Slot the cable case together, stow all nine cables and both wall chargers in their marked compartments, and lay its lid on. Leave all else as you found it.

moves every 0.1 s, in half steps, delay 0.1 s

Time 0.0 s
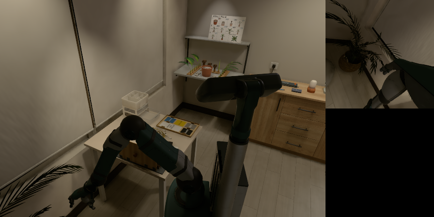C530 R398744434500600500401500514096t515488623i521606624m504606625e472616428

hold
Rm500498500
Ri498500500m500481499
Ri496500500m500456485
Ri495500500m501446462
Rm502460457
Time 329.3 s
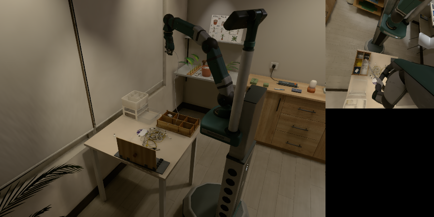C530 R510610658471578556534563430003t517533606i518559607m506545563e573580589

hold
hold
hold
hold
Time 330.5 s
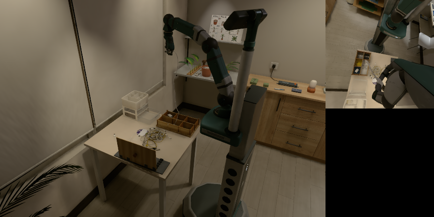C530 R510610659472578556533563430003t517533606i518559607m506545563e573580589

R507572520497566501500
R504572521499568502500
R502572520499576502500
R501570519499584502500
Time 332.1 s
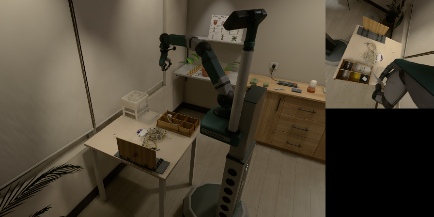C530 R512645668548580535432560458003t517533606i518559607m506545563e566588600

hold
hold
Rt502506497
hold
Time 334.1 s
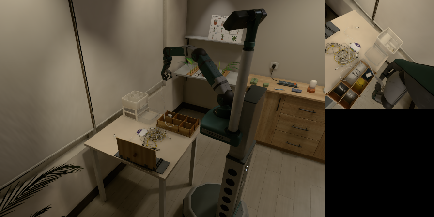C530 R516678682548582467434558548003t518533606i518559607m506545563e562603617

R515576502499582502500
R511548502501554503500
hold
hold
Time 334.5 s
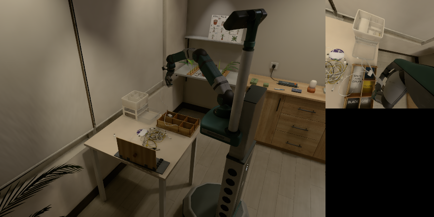C530 R518692682523581447467558575003t518533606i518559607m506545563e564604619

R498500499
hold
R500500500
hold
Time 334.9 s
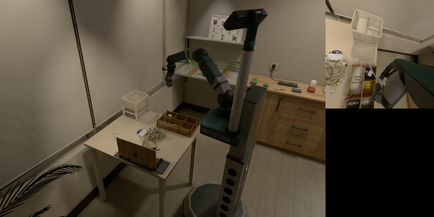C530 R517692682522582447468557575003t518533606i518559607m506545563e564604619

hold
hold
hold
R504532486499534502500
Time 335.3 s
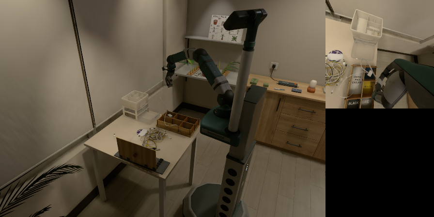C530 R517692682522582447468557575003t518533606i518559607m506545563e564604619

R508566475499566502500
R510582467499582502500
R511582465499582502500
R510582462499584502500
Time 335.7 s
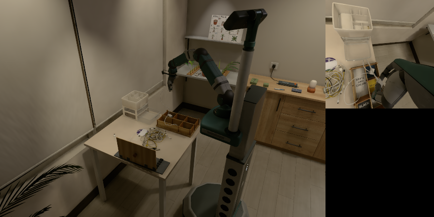C530 R518703678500582442496558581003t518533606i518559607m506545563e565603618

R511582460499584502500
R514580460499586502500
R517580459499588502500
R521580456500590504500
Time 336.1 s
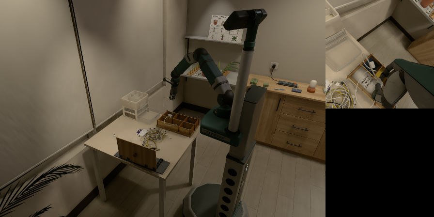C530 R519720670466581451542559569003t518533606i518559607m506545563e564603618

R522580455499592502500
R521578456496596500500t499506497
R519578460491598495500
R517574466485600486500
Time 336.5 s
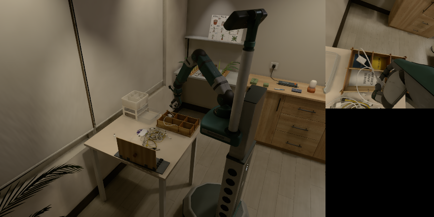C530 R522738661441580486577561521003t518533606i518559607m506545563e560607619

R513570473483600478500
R507566481480598470500
R505560484482590467500
R503536490489558475500
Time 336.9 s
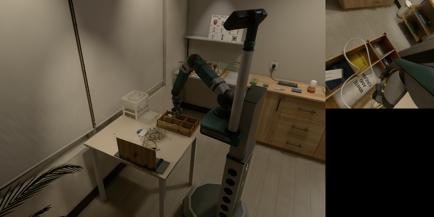C530 R526753657456589514578546457003t517534606i518559607m506545563e553620622

hold
hold
hold
R499500502500500500500
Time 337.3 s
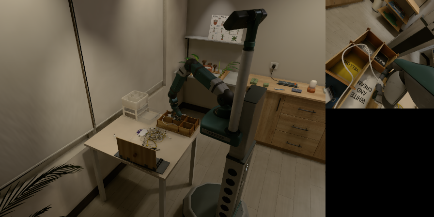C530 R526756656466592518573538443003t517534606i518559607m506545563e552623623

hold
hold
R506530494488504488500t502505498
R509560492478508478500
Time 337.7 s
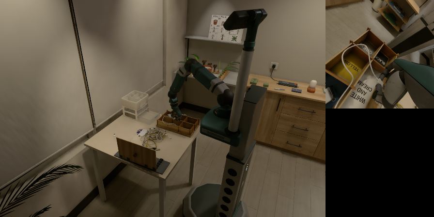C530 R526756656466592518573538443003t517534606i518559607m506545563e552623623

R499580497480506479500
R484574504490502490500
R464558514498498496500
R446538524502494501500
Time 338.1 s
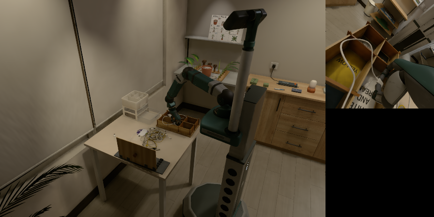C530 R525772656478597507574521437003t518533606i518559607m506545563e547645626

R436520534509494508500
R436508539515494514500
R435500541518496517500
R437498540518496517500t500507497i501492497
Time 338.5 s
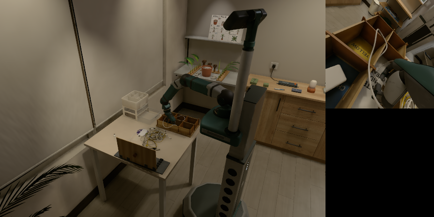C530 R512775663472595512575529441003t518533606i518559607m506545563e544653625

R462500526
R487500511504498505500
hold
R500498500502500501500
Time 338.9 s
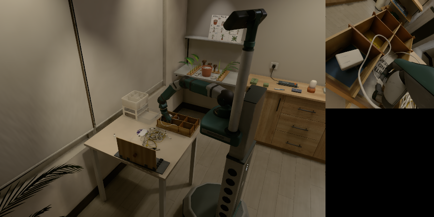C530 R505775667467593517574537445003t517533606i518559608m506545563e543655624

hold
R500500500t499503503i499505502
Ri500504501
Ri500505502
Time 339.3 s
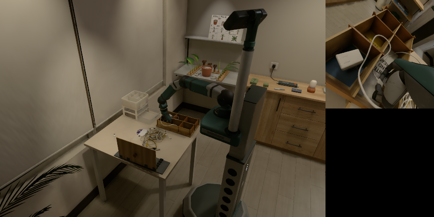C530 R505775667466592518574538445004t516534608i518562609m506545563e543654624

Rt500502501i501506502
Rt500502501
Ri501503502
Rt500501501i502497501
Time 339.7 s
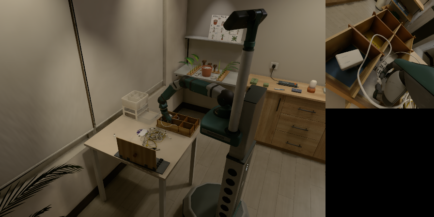C530 R505775667466592518574538445005t516536610i519568611m506545563e543654624

Ri502497501
Ri501497501
Ri501497501
hold
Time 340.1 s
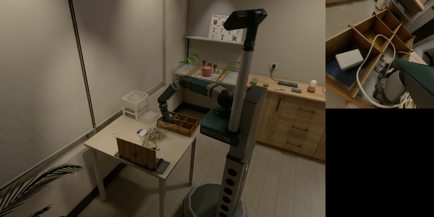C530 R505775667466592518574538445003t516537611i520565613m506545563e543654624

Ri500497501
Ri500497501
Ri500497501
Ri500498501
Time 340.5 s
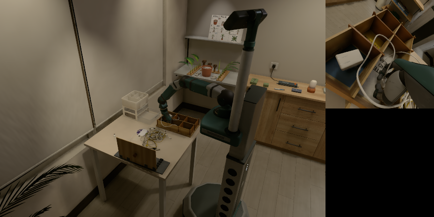C530 R505775667466592518574538445001t516537611i521561614m506545563e543654624

hold
R500494500i500501501
R500486500i500501501
R500474500i500501501
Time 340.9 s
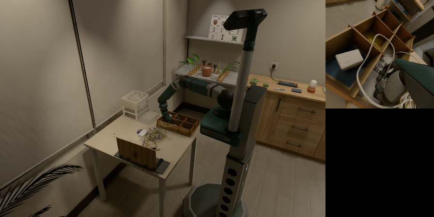C530 R505775667466592518574538445000t516537611i521560615m506545563e543654624

R500464500i500501501
R500450500i500501501
R500440500i500501501
R500428500i500501501
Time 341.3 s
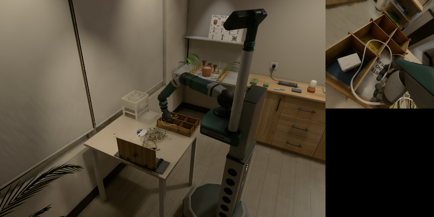C530 R505766667466592518574538445001t516537611i521562617m506545563e544644624

R500420500i500501501
R500414500i500501501
R502414501498498499500i500501501
R510420503497482505500i500501501
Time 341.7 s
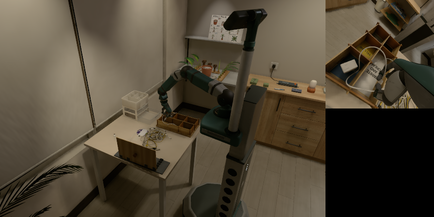C530 R505752667466592518574538445002t516537611i521563618m506545563e545634622

R520430505496462511500i500501501
R532454509496436519500i500501501
R542478511496416523500i500501501
R546492513498404524500i500501501
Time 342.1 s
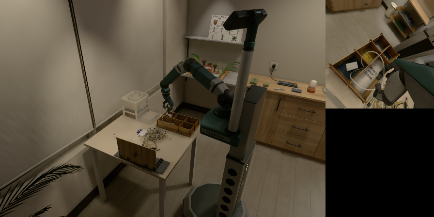C530 R508738668456589506583544464003t516537611i521565619m506545563e551620621

R543494513499402522500i500501501
R540496511501400522500i500502501
R538494510503400518500i500502501
R536494509504400516500
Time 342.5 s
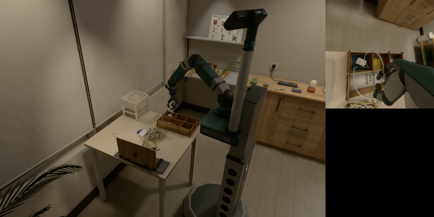C530 R517736669449581471579557522004t516537611i521566621m506545563e559614623

R533494510506400513500i500501501
R532494509509400512500i500501501
R533492507511400509500i500501501
R532492505512398507500i500502501
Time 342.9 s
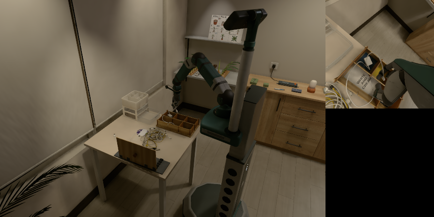C530 R526735671476579444533561572004t516537611i521569622m506545563e565611625

R530492504511398504500
R530494501513400501500i500502501
R528494500514404499500
R519496499510436499500i500502501
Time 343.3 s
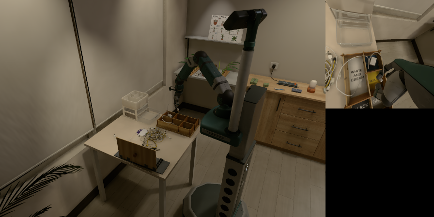C530 R534733671515584448474554580006t516537611i521571623m506545563e567608624

R509496501504472500500
Ri500502501
R500500500
Ri500502501
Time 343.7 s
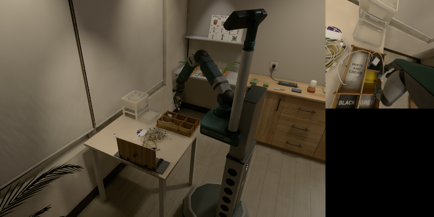C530 R536733672525586455458551575007t516537611i521573624m506545563e567607623

hold
hold
hold
Rt502510496i495509493m500499512
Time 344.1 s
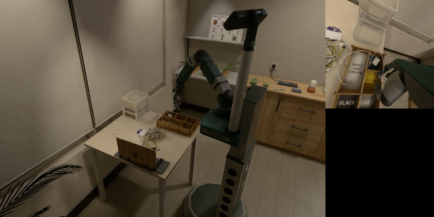C530 R536733672525586455458551575008t516537611i521575625m506545563e567607623

Ri494509492
Rt501508496i495507492
Ri498500492
R500500500500500500500i500497492
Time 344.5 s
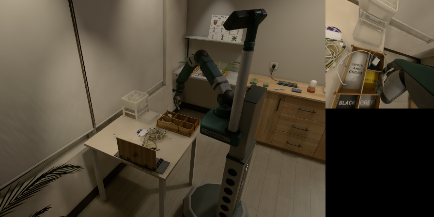C530 R536733672525586455458551575002t517547607i515583616m506544574e567607623

Ri500496493
Ri501496496
R499494497i501496498
R490468485503498502500t500490500i500496499
